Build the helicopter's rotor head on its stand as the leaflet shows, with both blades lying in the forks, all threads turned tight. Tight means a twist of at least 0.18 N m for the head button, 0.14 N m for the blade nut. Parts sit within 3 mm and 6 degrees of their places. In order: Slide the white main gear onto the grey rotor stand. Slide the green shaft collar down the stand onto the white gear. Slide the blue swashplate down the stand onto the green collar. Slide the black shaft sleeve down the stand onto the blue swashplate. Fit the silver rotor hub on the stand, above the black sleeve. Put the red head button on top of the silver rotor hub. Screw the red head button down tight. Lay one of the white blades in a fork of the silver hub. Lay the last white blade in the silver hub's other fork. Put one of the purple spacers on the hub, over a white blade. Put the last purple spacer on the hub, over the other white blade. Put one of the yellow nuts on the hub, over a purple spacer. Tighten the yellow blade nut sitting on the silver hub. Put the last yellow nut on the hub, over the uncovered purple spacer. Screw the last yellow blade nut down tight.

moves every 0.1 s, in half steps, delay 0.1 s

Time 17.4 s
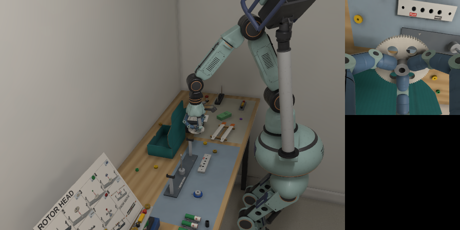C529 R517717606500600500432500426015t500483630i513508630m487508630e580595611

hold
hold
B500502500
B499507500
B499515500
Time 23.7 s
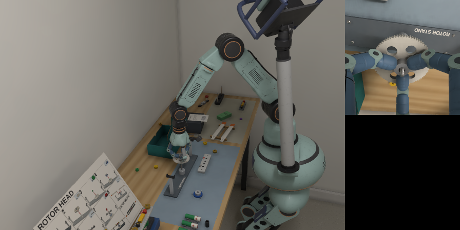C529 R496735570500600500432500427015t500483631i514507631m487508631e552607581

R502516501
R502532501502500501500
R502544501
R502550501
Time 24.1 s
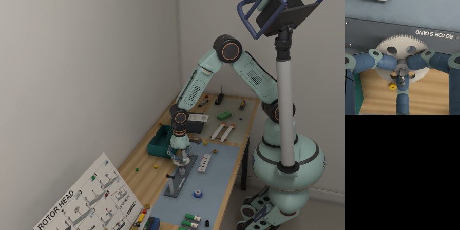C529 R496740570500600500432500427015t500483631i514507631m487508631e550609581

R501546503
R501538503t500504498i494497496m505496496
R502530501
R502520501t500503499
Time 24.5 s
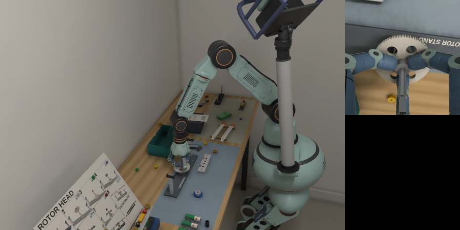C529 R496749570500600501432500427015t500484630i514508631m487508631e544614580

R502512501
R502506501
hold
hold
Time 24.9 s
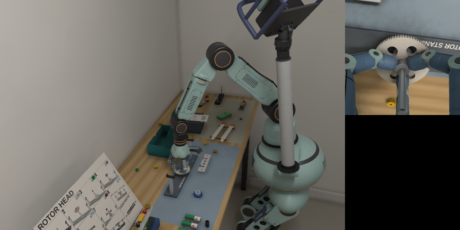C529 R496751570500600501432500427015t500484631i513508630m487508631e543616580

Ri496497497m504497497
R501496503t500501499i498499499m502499499
R501490503500502500500t500499500i501500500m499500500
R500482500t500496500i503501500m497501500
R500464500t500496500i503501500m497502500
R500446500500502500500
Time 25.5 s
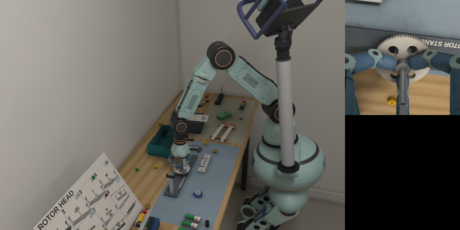C529 R496749570500600501431500428019t500482631i515509631m485509631e544615580

R500428500t500498501i502501501m498501501
R500414500500502500500t500498501i502501501m497501501
R497414501500504500500i502501501
R491420501t500499501i502501501m498501501
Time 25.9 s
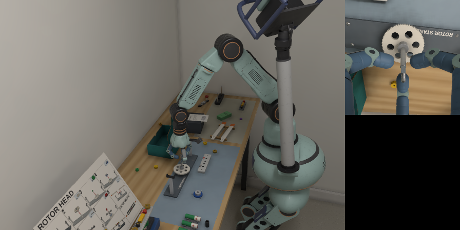C529 R496734570500600501430500429025t500479632i518510632m483510632e553607581

R473438505498504499500
R451460512498506499500
R423482518500508500500
R400500523500510500500
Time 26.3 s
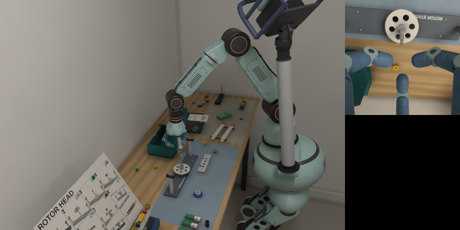C529 R491720572500600500427500431028t500478633i519511632m481511632e558603582

R386516526500510500500
R376526529500510500500
R377538527499508502500
R383552527499508502500
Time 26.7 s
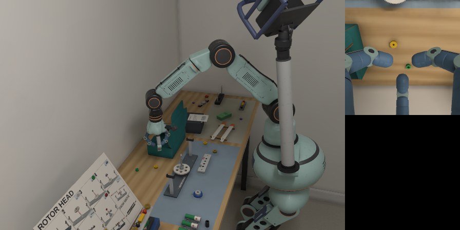C529 R467722577501600500422500437029t500478633i519511632m481511632e542617583

R400566523501506503500
R421572518501504503500
R449568511
R470564506
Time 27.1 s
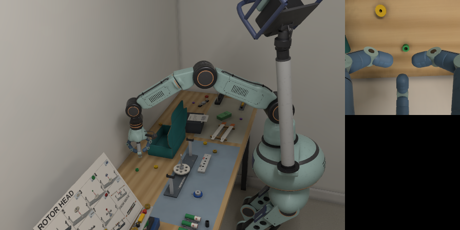C529 R445735582501600500420500441029t500478633i519511632m481511632e525640584

R487546501
R496530500
R499512502
R502504501500502500500
